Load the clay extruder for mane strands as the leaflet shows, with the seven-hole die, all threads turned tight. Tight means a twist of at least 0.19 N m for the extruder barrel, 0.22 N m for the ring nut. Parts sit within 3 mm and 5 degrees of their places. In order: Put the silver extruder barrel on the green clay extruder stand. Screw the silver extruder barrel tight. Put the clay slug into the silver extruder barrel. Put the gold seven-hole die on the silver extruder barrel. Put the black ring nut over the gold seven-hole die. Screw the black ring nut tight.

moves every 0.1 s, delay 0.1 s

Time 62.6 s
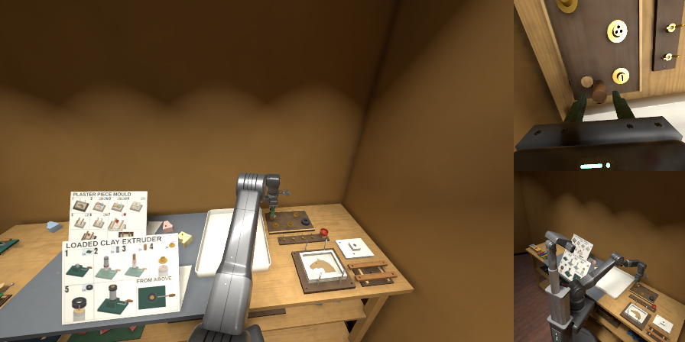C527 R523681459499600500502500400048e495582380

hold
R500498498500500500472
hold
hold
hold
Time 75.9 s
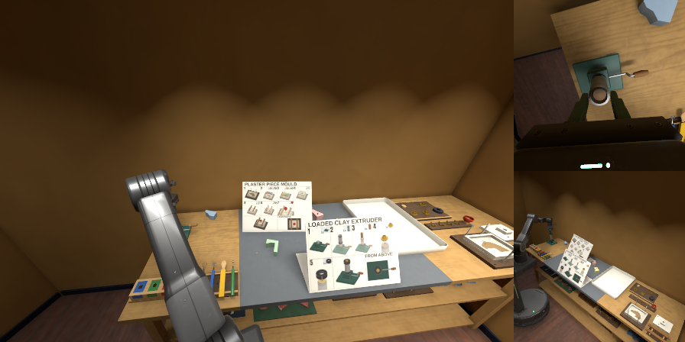C527 R382660431500600499600500497040e422569354

hold
R503485498500499500500
R508471497500498500496
R524470494500498500500
R541479490500497500500
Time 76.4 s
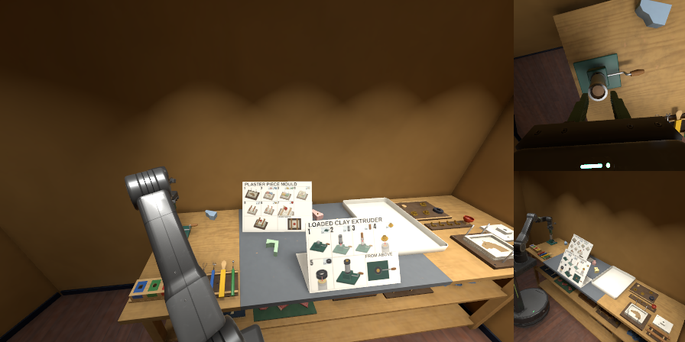C527 R384654431500600499600500498040e424565353

R550486488500497500500
R553492487500497500500
R553495487500497500500
R553495487500497500500
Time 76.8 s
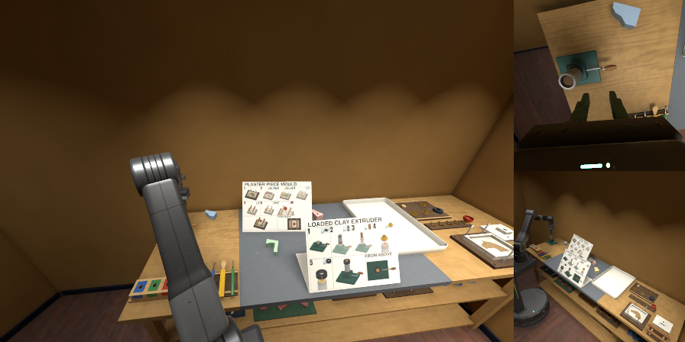C527 R404648426500600500600500503036e436551348

R554495487500497500500
R554495487500497499500
R553495487500497499500
R550495488499497500500
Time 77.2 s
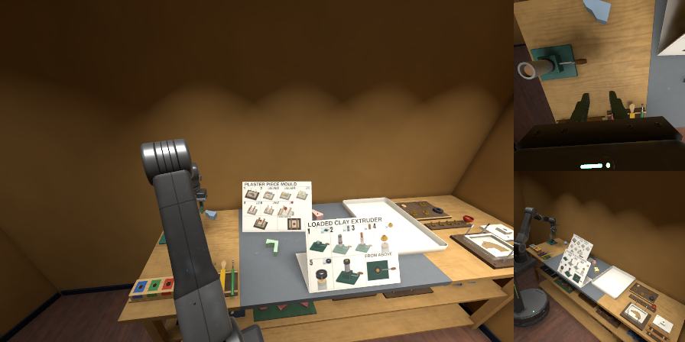C527 R427646420499600500600501508036e448540343

R541496490499498500500
R529497493500499499500
R515498495
hold
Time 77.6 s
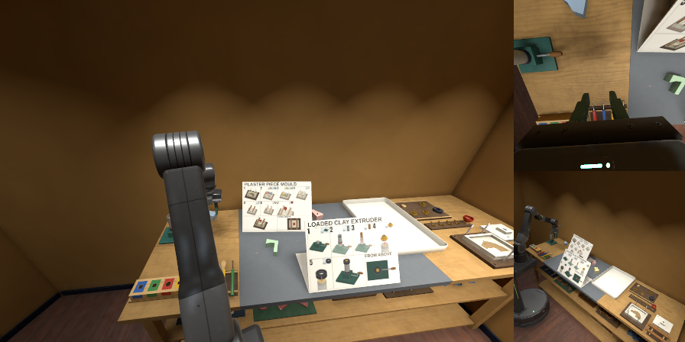C527 R445645416499600499599501511036e457535340

hold
hold
hold
hold
hold
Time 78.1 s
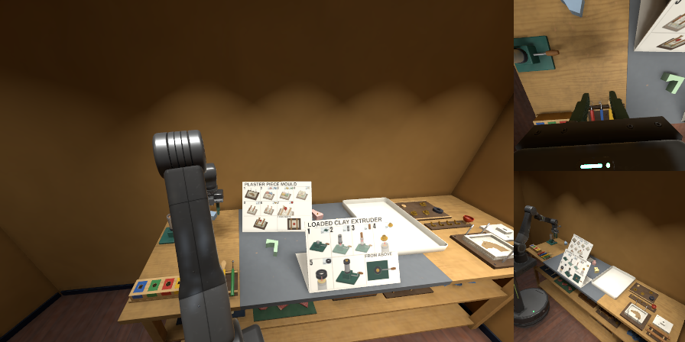C527 R446645416500600499599500511036e458535340

hold
R499500499
hold
R500499499
hold
B500499500
B499496500
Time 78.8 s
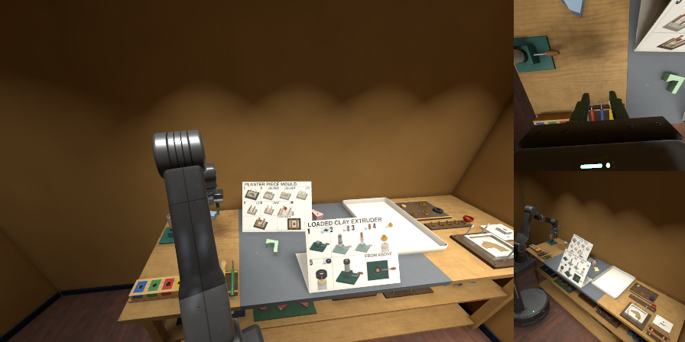C527 R446645416500600499599500511036e457535340

B498493500
B497489500
B496484500
B495480500
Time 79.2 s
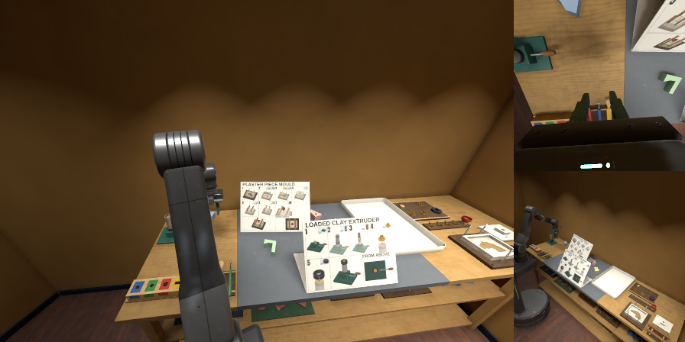C527 R446645416500600499599500511036e457535340

B495476500
B494473499
B493469499
B492465500
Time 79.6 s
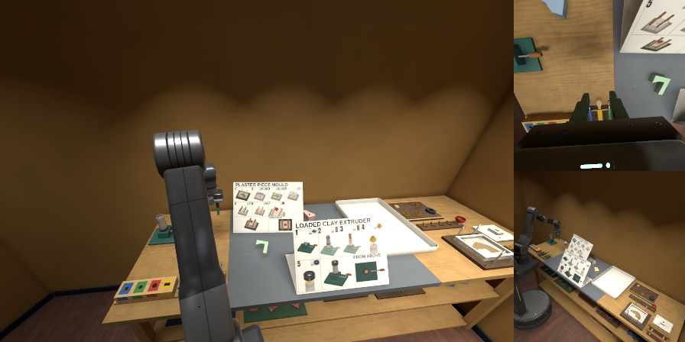C527 R446645416500600499599500511036e456535340

B491462500
B490459500
B489456500
B488452499
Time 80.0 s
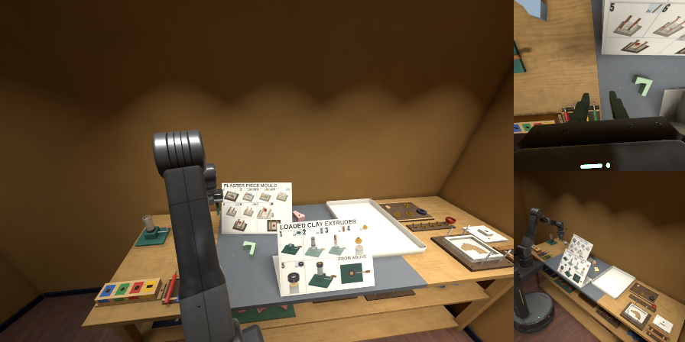C527 R446645416500600499599500511036e455535340

B488449499
B487447500
B487444500
B486441499
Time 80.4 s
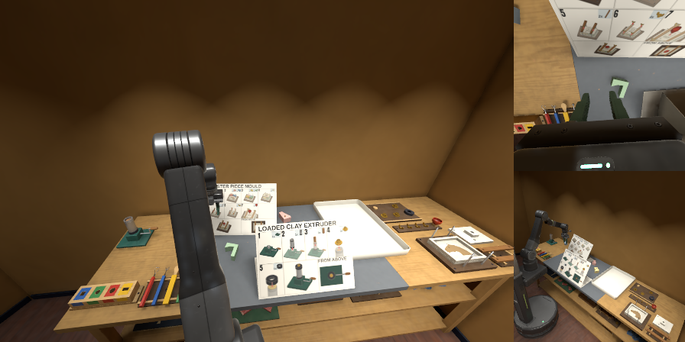C527 R446645416500600499599500511036e454535340

B485439499
B485437499
B485436499
B484434500
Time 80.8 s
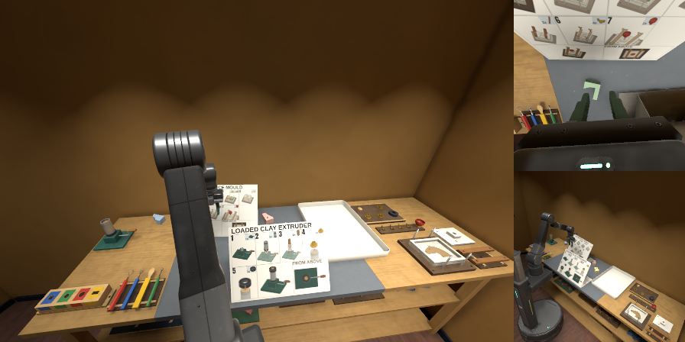C527 R446645416500600499599500511036e454535340

B484432500
B484431499
B483430499
B483429499
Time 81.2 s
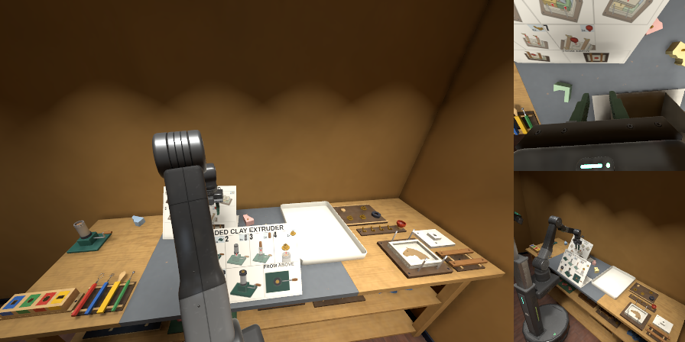C527 R446645416500600499599500511036e453535339

B483428499
B483428500
B482428500
B482428499
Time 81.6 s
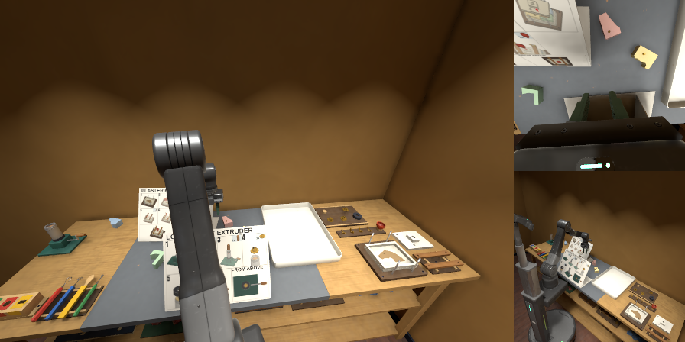C527 R446645416500600499599500511036e453535339

B483428499
B483428499
B483429499
B484431500
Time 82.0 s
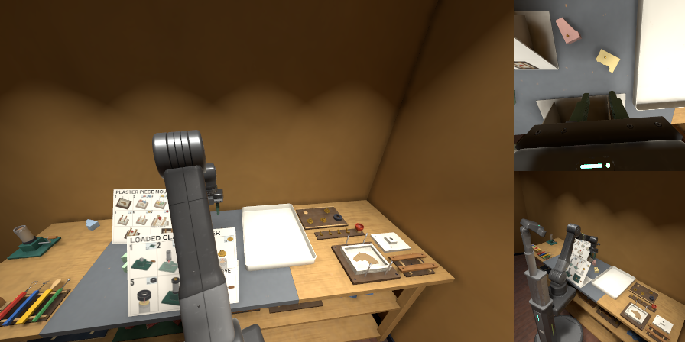C527 R446645416500600499599500511036e453535339

R500499499 B484432500
B484433499
B484434499
B485436499
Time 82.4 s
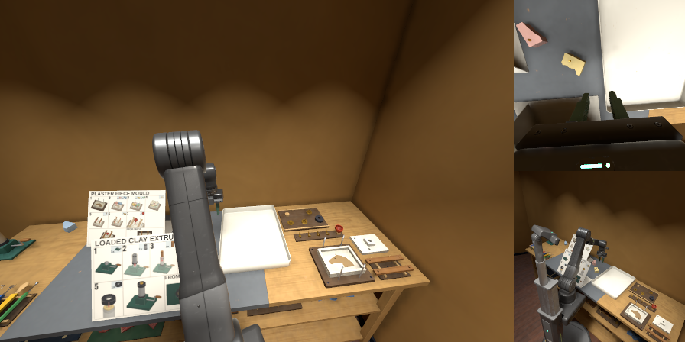C527 R446645416500600499599500511036e454535340

B485438500
B486441500
B486443499
B487446499
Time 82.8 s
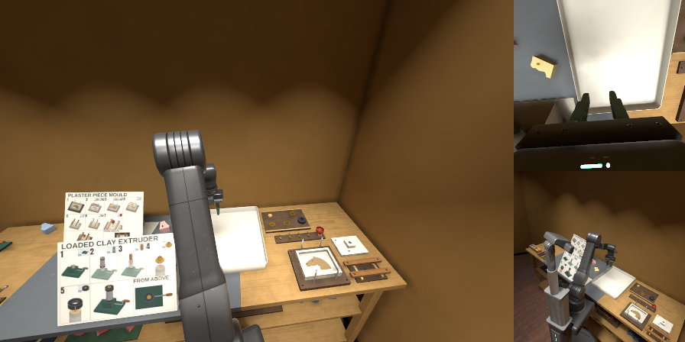C527 R446645416500600499599500511036e454535340

B488448500
B488451500
B489454499
B490457499
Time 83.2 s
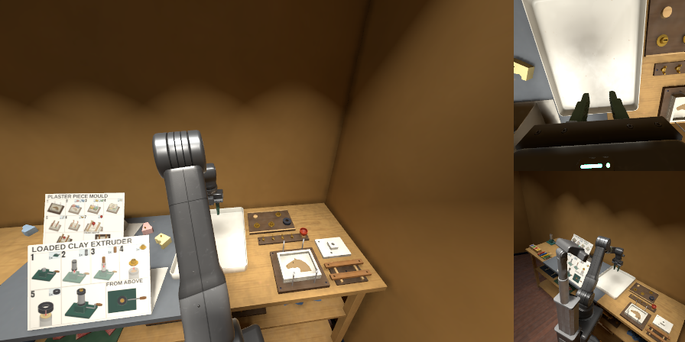C527 R446645416500600499599500511036e455535340

B491460500
B491464500
B492468500
B493471500
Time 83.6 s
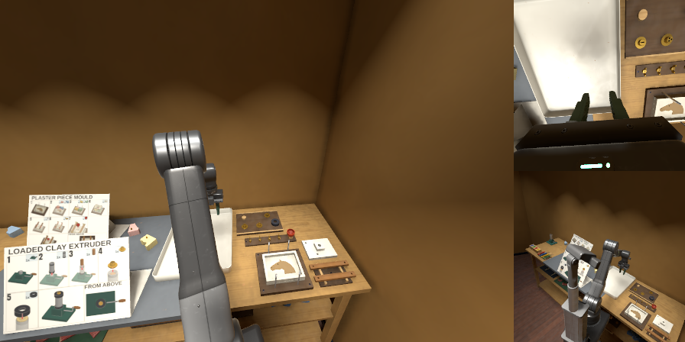C527 R446645416500600499599500511036e455535340

B494475500
B495479499
B496483499
B497486500
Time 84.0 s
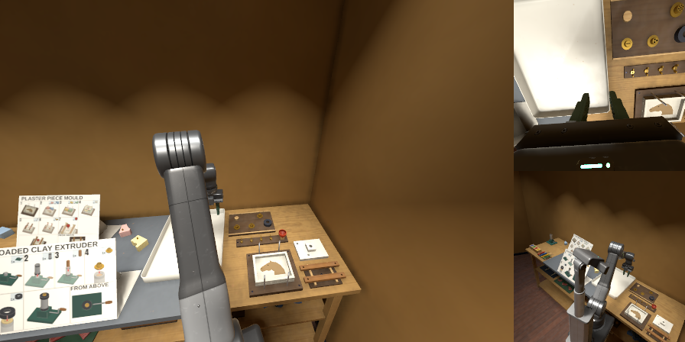C527 R446645416500600499599500511036e456535340

B498490500
B499494500
hold
hold
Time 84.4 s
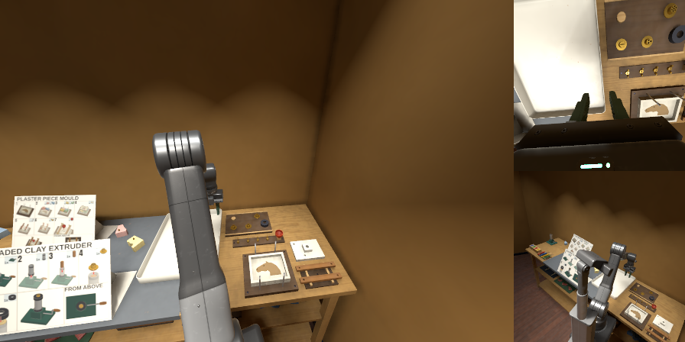C527 R446645416500600499599500511036e457535340

R509503507
R519507516
R528510525500499500500
R533512530
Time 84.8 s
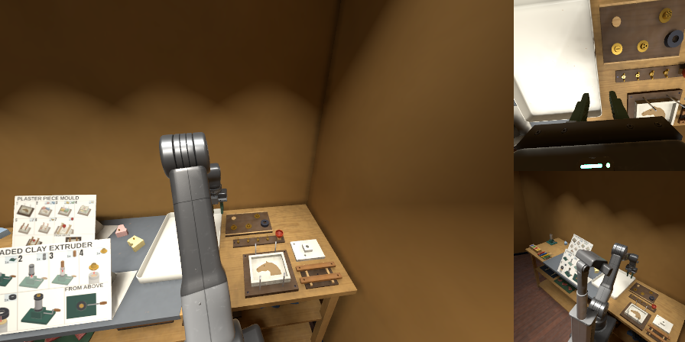C527 R451647421500600499599500511036e459537343

R535513532500499500500
R535513532
R536513532501499500500
R536513532
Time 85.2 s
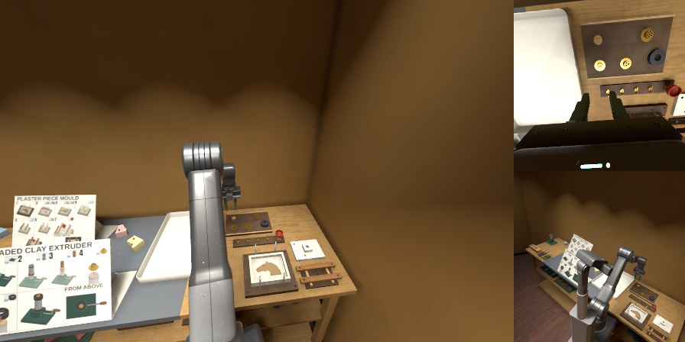C527 R467653436500600499599500513036e465546355

R535513532501499500500
R535513531
R535514531500499500500
R534516531
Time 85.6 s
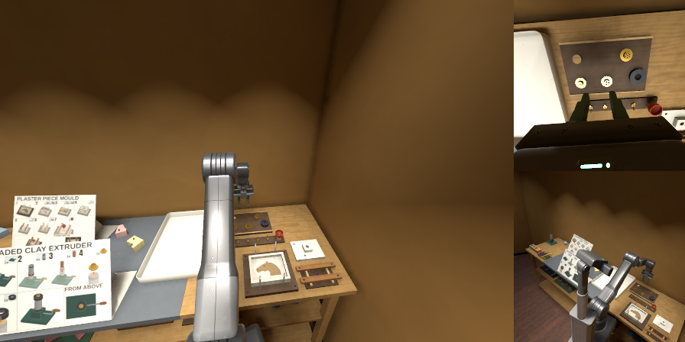C527 R483659450500600499599501514036e472557367

R532521530501499499500
R529526527501498499500
R523534521
R517538515501499500500
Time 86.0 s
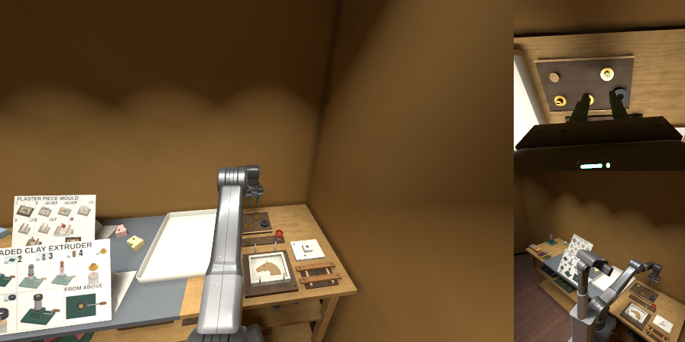C527 R497670463500600499599500517036e479575378

R509533507
R503524502
R500512500
hold
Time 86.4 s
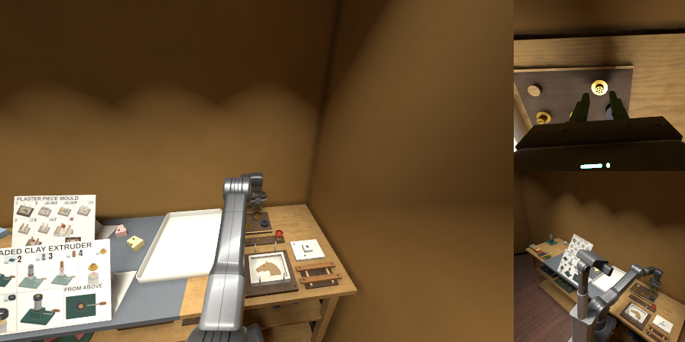C527 R500683466500600499599500517036e482588383

hold
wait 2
R500508499
R500517499
R500520499
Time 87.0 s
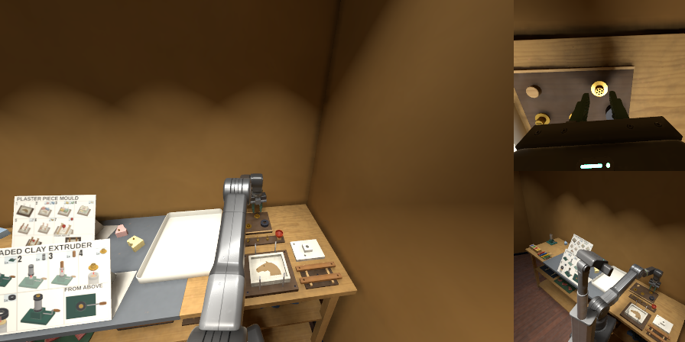C527 R500685467500600499599500517036e482590383

R499517499
R499510498
R499502498500499500500
hold
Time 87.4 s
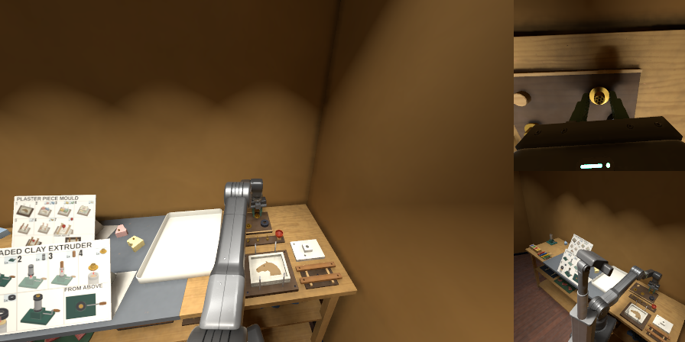C527 R500693466500600499599500517036e482594385

R500498499500500500475
hold
hold
hold
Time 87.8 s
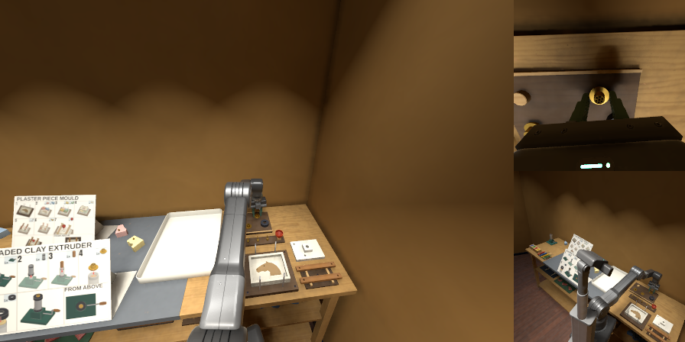C527 R500692466500600499598500518036e482594385

hold
hold
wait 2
R499485499500497500500
R499470499500494500500
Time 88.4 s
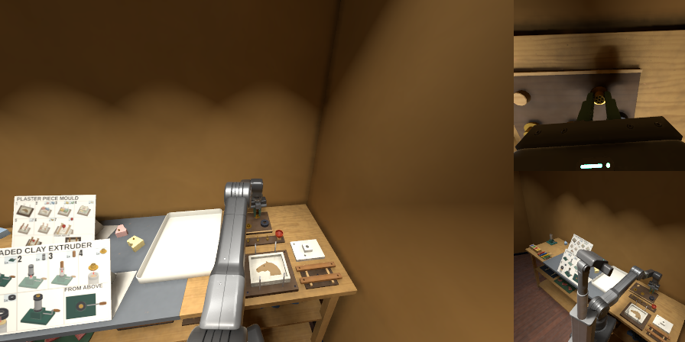C527 R500692466500600499598500518019e482594385

R497456497500491500500
R493450493500488500500
R485450487500486500500
R477456481500486500500
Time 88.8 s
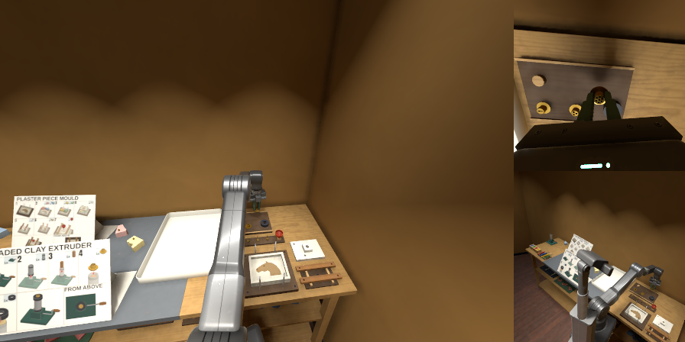C527 R499676465500600499595500531019e481583381

R468466474500487500500
R463475470500487500500
R460481467500487500500
R459485466499488500500
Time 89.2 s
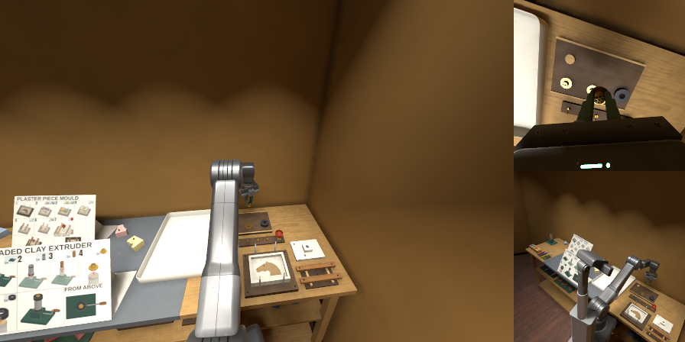C527 R486661455500600500587500550019e475564371

R459486466499489500500
R459487466500489500500
R459486466500489500500
R458486466500488500500
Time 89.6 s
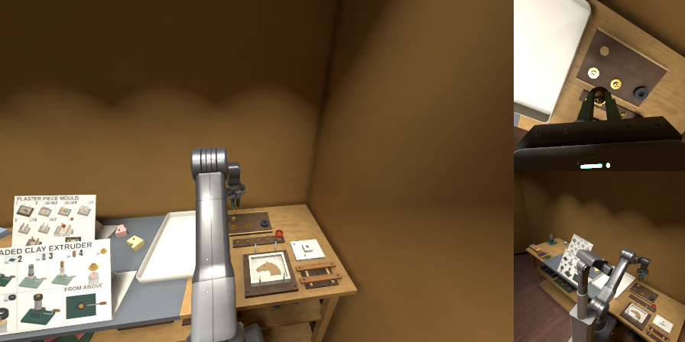C527 R468655441500600500576500565019e466550360

R459487466500488500500
R459487466499489500500
R459487467499489500500
R461487468500489500500
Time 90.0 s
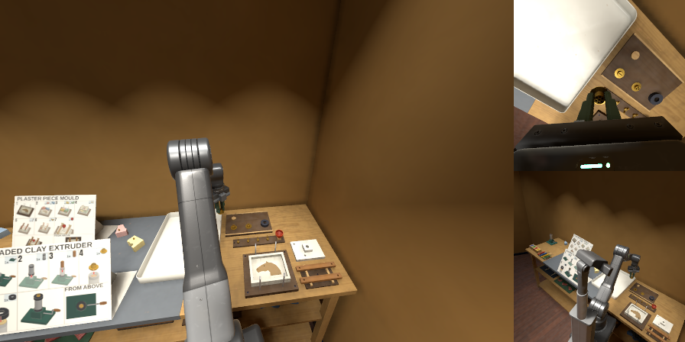C527 R450649426501600500563500577019e458541348

R470489474500491501500
R479493481500494501500
R490497491
R497498497
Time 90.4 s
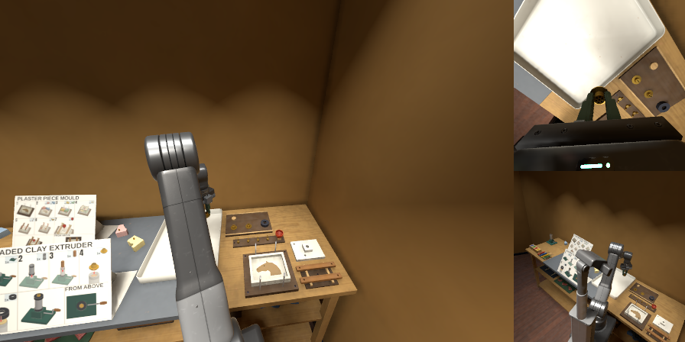C527 R436645415501600500552500585019e453536339

hold
hold
hold
B500502500
B501505500
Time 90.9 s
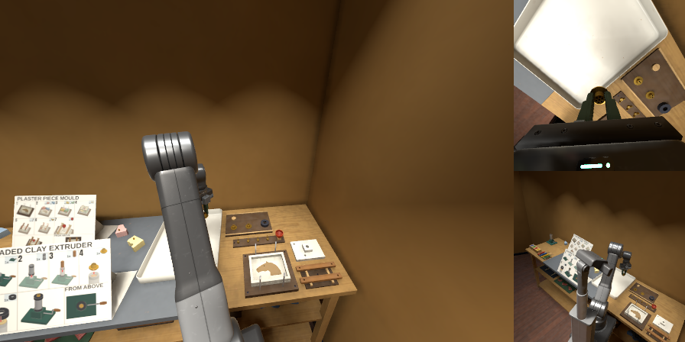C527 R435645414500600500552500585019e452535339

B503510500
B504514500
B504518500
B505522500
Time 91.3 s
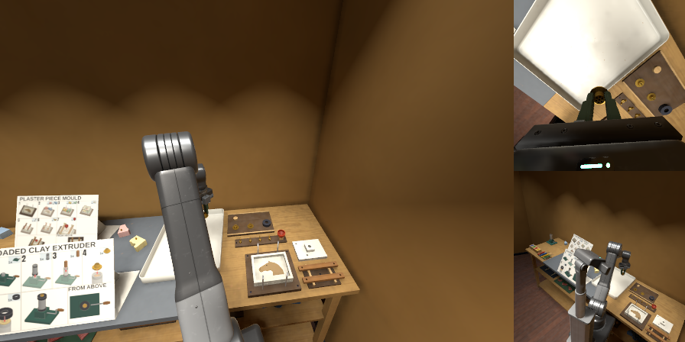C527 R435645415500600500552500585019e452535339

B506527500
B507530500
B508533500
B509537500
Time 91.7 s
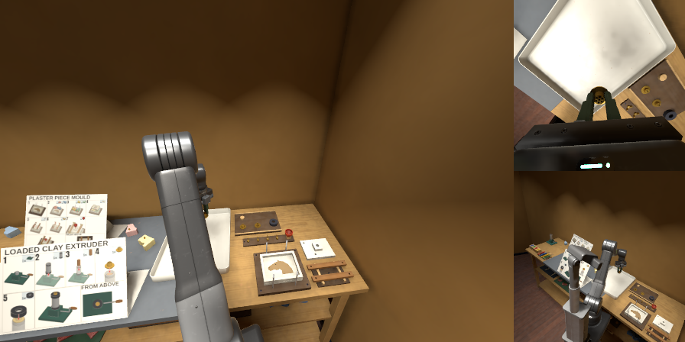C527 R435645415500600500552500585019e452535339

B510541500
B511544500
B511547500
B512550500
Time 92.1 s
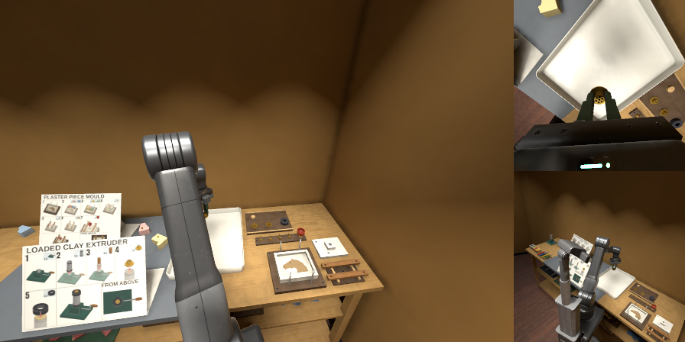C527 R435645415500600500552500585019e452535339

B513553500
B513556500
B514559500
B515561500
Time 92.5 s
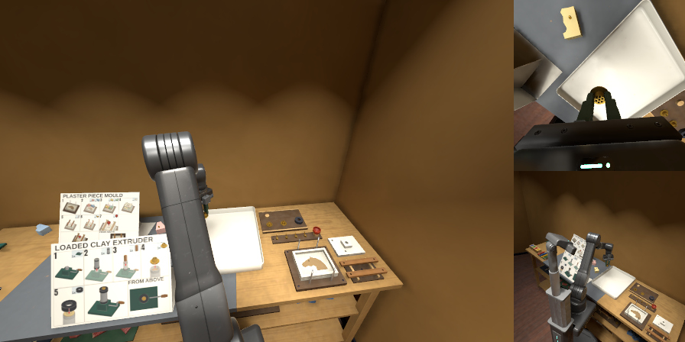C527 R435645414500600500552500585019e452535339

B515563500
B515565500
B516567500
B516568501
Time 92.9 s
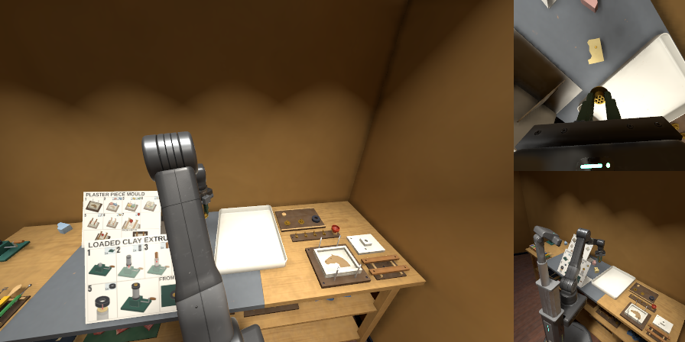C527 R435645414500600500552500585019e452535339

B516569501
B517570500
B517571500
B517572500
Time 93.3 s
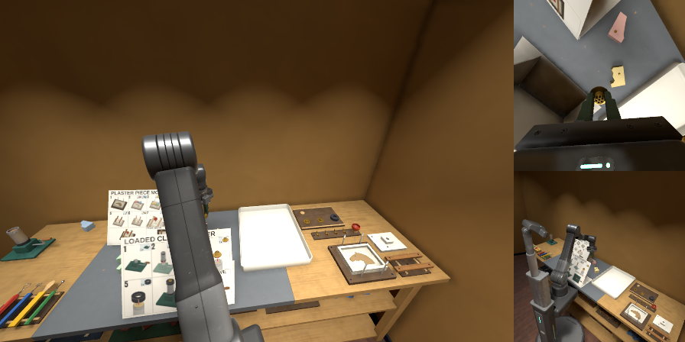C527 R435645415500600500552500585019e452535339

B517572500
B517572500
B517572500
B517572500
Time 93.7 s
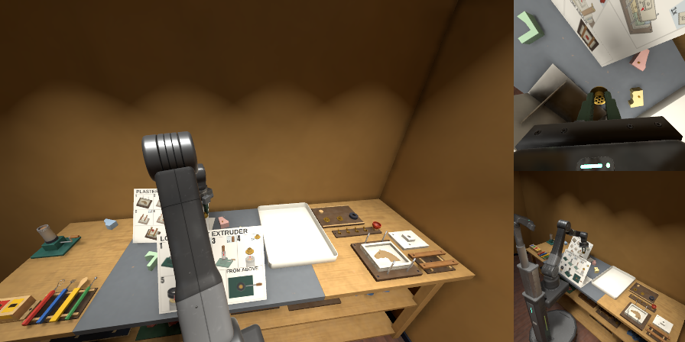C527 R435645414500600500552500585019e453535339

B517571500
B517570500
B517569500
B516568500
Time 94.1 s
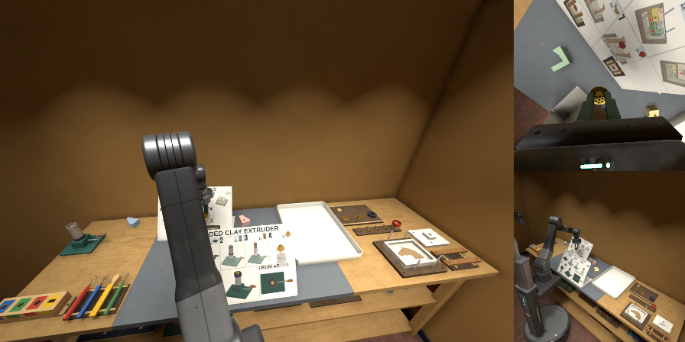C527 R435645415500600500552500585019e453535339

B516566500
B515564500
B515562500
B515561500
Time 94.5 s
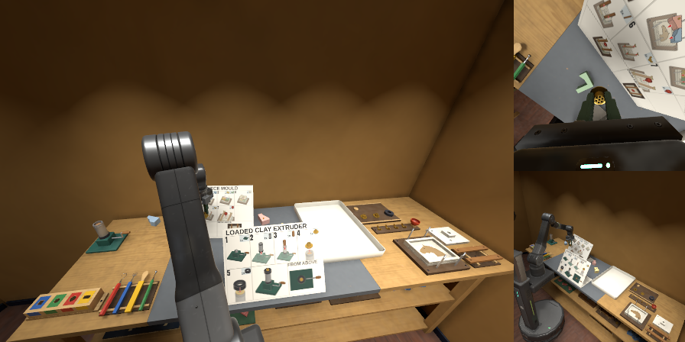C527 R435645414500600500552500585019e453535339

B514558500
B513555500
B512553500
B512550500
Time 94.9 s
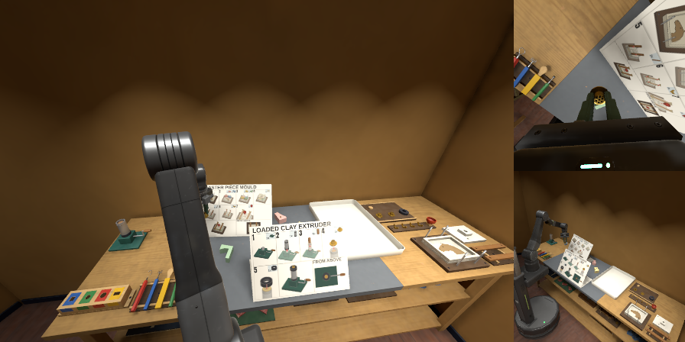C527 R435645414500600500552500585019e453535339

B511547500
B510544500
B510540500
B509536500
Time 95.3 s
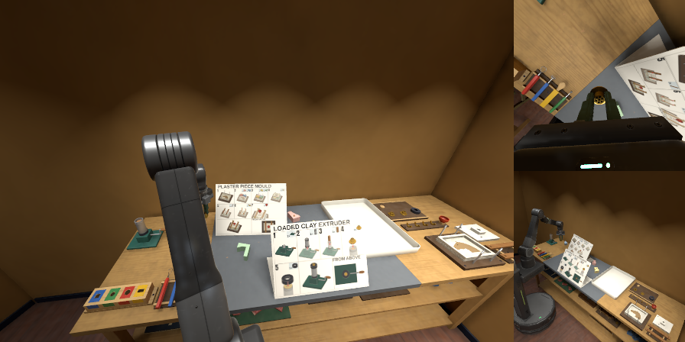C527 R435645414500600500552500585019e453535339

B508533500
B507529500
B506525500
B505522500
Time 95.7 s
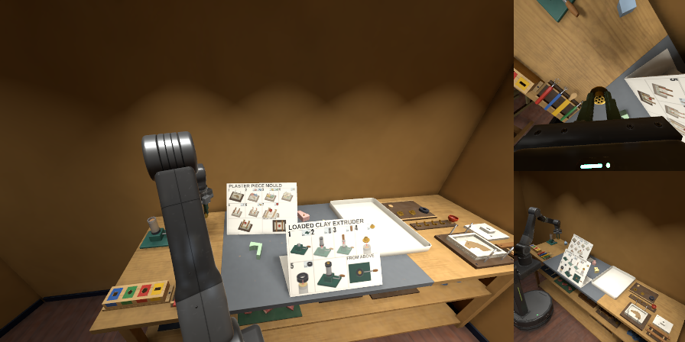C527 R435645414500600500552500585019e453535339

B504518500
B503514500
B502509500
B501505500
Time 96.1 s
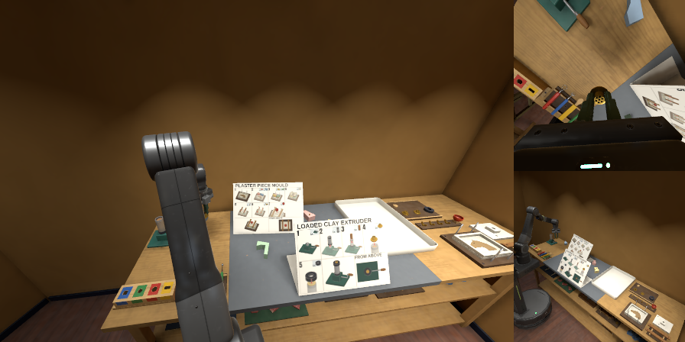C527 R435645414500600500552500585019e453535339

hold
hold
R488500501500497500500
R473501504500493500500
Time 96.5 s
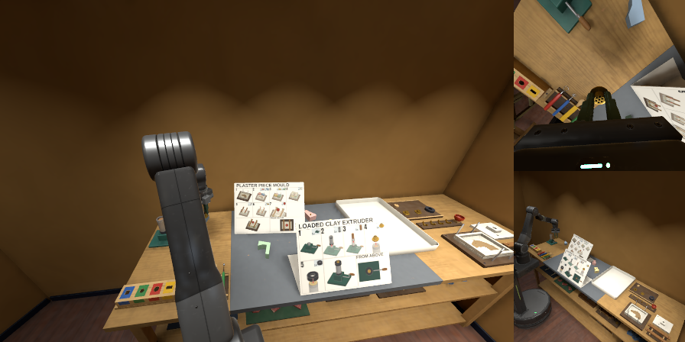C527 R435645414500600500552500585019e453535339

R460502506500490500500
R453503507500488500500
R450503508500488500500
R449502508501487501500
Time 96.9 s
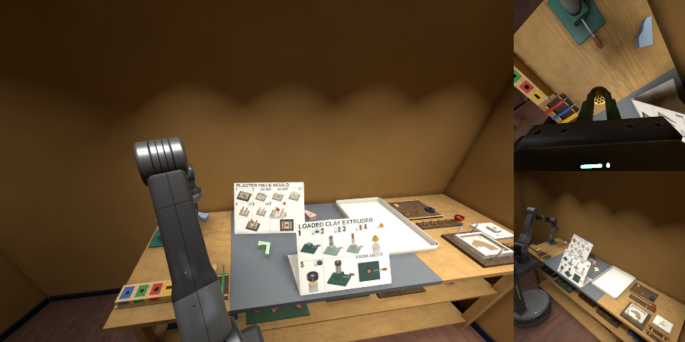C527 R419646417501600499540500592019e444541342

R449502508501487501500
R449502508500488501500
R449503509500487500500
R450504508500487500500
